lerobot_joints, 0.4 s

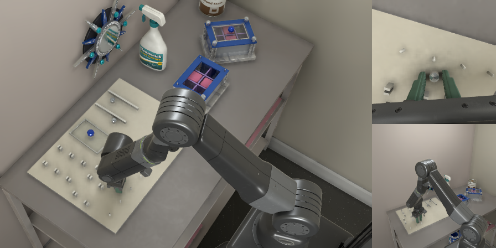R joints -21 57 87 0 36 -1, 556 122 23, 0 0 -100, -37 93 0, 30. Torso joints 537. Base. Camera 78 642 1445, 26 -49 -83, -82 -57 8
{"j1.pos": -21.1, "j2.pos": 56.8, "j3.pos": 86.8, "j4.pos": 0.1, "j5.pos": 36.5, "j6.pos": -0.7, "grip.pos": 27, "t1.pos": 536.5, "forward.pos": 0.0, "left.pos": 0.0, "turn_left.pos": 0.0}

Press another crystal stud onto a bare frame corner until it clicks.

{"j1.pos": -21.2, "j2.pos": 56.8, "j3.pos": 86.7, "j4.pos": 0.0, "j5.pos": 36.6, "j6.pos": -0.6, "grip.pos": 0, "t1.pos": 536.5, "forward.pos": 0.0, "left.pos": 0.0, "turn_left.pos": 0.0}
